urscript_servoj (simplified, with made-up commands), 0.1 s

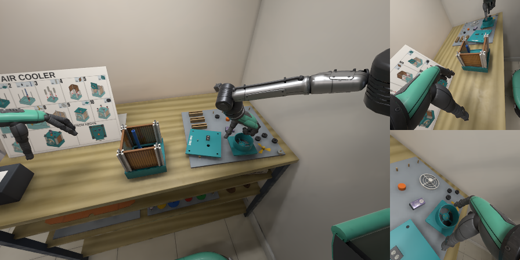R joints 105 45 -123 98 72 -93 144, 484 -303 106, 2 2 -100, 1 -100 -2, 96, tips 15 -12 123, 24 101 126, 6 105 125, -10 41 66, -21 39 60. L joints 48 63 -35 87 100 -77 -35, 501 321 192, -13 -11 -98, -64 77 0, 96, tips 15 12 123, 21 -106 124, 4 -106 125, -13 -107 122, -28 -104 102. Torso joints 312. Base. Head -14 41. Camera 108 -20 551, 69 -18 -70, -23 -97 1
right: servoj([1.8270, 0.7844, -2.1414, 1.7102, 1.2535, -1.6186, 2.5183])
right: rq_move(0)
right: set_thumb([0.015, -0.012, 0.123])
right: set_index([0.024, 0.101, 0.126])
right: set_middle([0.006, 0.105, 0.125])
right: set_ring([-0.010, 0.041, 0.066])
right: set_little([-0.021, 0.039, 0.060])
left: servoj([0.8441, 1.0997, -0.6097, 1.5098, 1.7394, -1.3403, -0.6112])
left: rq_move(0)
left: set_thumb([0.015, 0.012, 0.123])
left: set_index([0.021, -0.106, 0.124])
left: set_middle([0.004, -0.106, 0.125])
left: set_ring([-0.013, -0.107, 0.122])
left: set_little([-0.028, -0.104, 0.102])
set_torso([0.312])
set_base([0.000, 0.000, 0.0000])
set_head([-0.2365, 0.7192])

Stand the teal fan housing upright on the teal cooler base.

right: servoj([1.8117, 0.7822, -2.1697, 1.6289, 1.2873, -1.6147, 2.5393])
right: set_thumb([0.015, -0.011, 0.124])
right: set_index([0.024, 0.105, 0.125])
right: set_middle([0.007, 0.105, 0.125])
right: set_ring([-0.010, 0.041, 0.065])
left: servoj([0.8467, 1.1019, -0.6079, 1.5117, 1.7412, -1.3430, -0.6097])
set_torso([0.310])
set_head([-0.2348, 0.7188])
